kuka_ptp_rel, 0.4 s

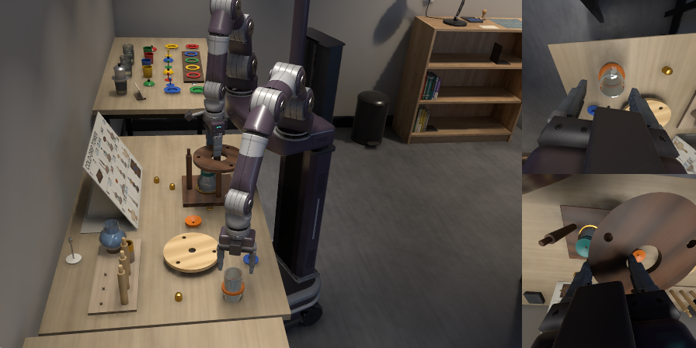R joints -42 17 24 128 -2 11 -131, 256 -11 233, 0 -1 -100, 10 100 -1, 66. L joints 39 45 39 62 0 34 16, 412 478 129, 0 0 -100, 82 -58 0, 78. Torso joints 742. Base. Camera 933 1426 1103, -45 -73 -52, -87 49 6

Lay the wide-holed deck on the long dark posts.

R: PTP_REL {A1 14.49, A2 -5.17, A3 3.75, A4 8.96, A5 3.59, A6 -7.87, A7 -18.11}
R: GRIP(55.1)
L: PTP_REL {A1 0.09, A2 0.33, A3 -0.12, A4 -0.24, A5 0.07, A6 0.08, A7 -0.15}
